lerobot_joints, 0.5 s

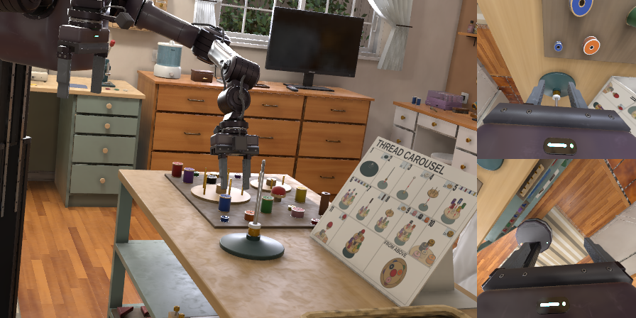R joints 6 125 0 128 -71 31 131, 366 -354 340, -1 0 -100, 0 -100 0, 110. L joints 73 22 -87 77 -60 -16 87, 589 15 115, 24 -28 -93, 77 63 1, 46. Torso joints 822. Base. Camera 1076 -1536 542, -29 93 -22, 94 32 13
{"right_j1.pos": 6.1, "right_j2.pos": 124.8, "right_j3.pos": -0.3, "right_j4.pos": 127.6, "right_j5.pos": -71.0, "right_j6.pos": 30.8, "right_j7.pos": 131.1, "right_grip.pos": 100, "left_j1.pos": 72.9, "left_j2.pos": 21.7, "left_j3.pos": -87.2, "left_j4.pos": 77.1, "left_j5.pos": -60.2, "left_j6.pos": -16.2, "left_j7.pos": 87.1, "left_grip.pos": 42, "t1.pos": 822.1, "forward.pos": 0.0, "left.pos": 0.0, "turn_left.pos": 0.0}

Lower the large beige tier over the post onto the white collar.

{"right_j1.pos": 6.2, "right_j2.pos": 124.6, "right_j3.pos": -0.5, "right_j4.pos": 127.7, "right_j5.pos": -70.9, "right_j6.pos": 30.7, "right_j7.pos": 131.1, "right_grip.pos": 100, "left_j1.pos": 82.2, "left_j2.pos": 24.0, "left_j3.pos": -98.2, "left_j4.pos": 78.6, "left_j5.pos": -75.1, "left_j6.pos": -4.6, "left_j7.pos": 59.1, "left_grip.pos": 42, "t1.pos": 822.8, "forward.pos": -0.2, "left.pos": 0.2, "turn_left.pos": 0.0}
